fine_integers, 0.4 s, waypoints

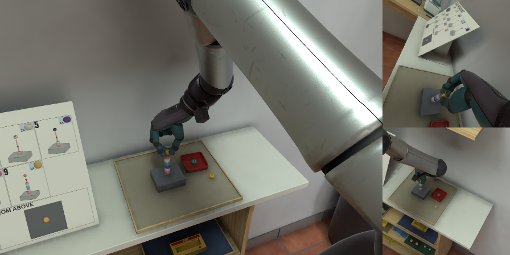R 618 -63 117, 0 1 -100, 61 79 0, 5, tips 15 35 124, 24 56 126, 6 56 125, -10 40 60, -21 39 54. Camera 70 244 630, 67 -47 -57, -56 -83 2
61814,-6306,11666,-10172,-29703,-81,542,1508,3541,12381,2389,5613,12571,598,5551,12470,-990,4011,5969,-2079,3920,5391

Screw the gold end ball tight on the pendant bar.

61762,-6245,11721,-23449,-21010,-53,0,1605,4525,12085,2242,4995,12381,634,5168,12338,-990,4111,5669,-2079,4020,5191
